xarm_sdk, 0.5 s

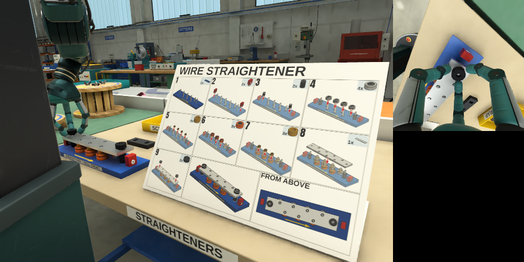R 424 305 73, 5 -1 -100, 95 -32 5, 36, tips 0 -26 152, 23 13 152, -23 13 152. Base. Camera -280 -297 295, 93 25 -28, 25 -97 -5
arm.set_servo_cartesian([424.3, 305.4, 73.3, 177.3, -0.2, 71.5])
arm.set_gripper_position(206)
arm.move_thumb(0.0, -26.0, 151.9)
arm.move_index(22.6, 13.1, 151.8)
arm.move_middle(-23.0, 13.3, 152.4)
base.move(0.0, 0.0, 0.0)

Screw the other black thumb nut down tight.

arm.set_servo_cartesian([424.7, 306.0, 74.6, 177.2, 0.1, 137.2])
arm.set_gripper_position(211)
arm.move_thumb(0.0, -26.7, 152.0)
arm.move_index(22.9, 13.7, 152.2)
arm.move_middle(-23.2, 13.2, 152.3)
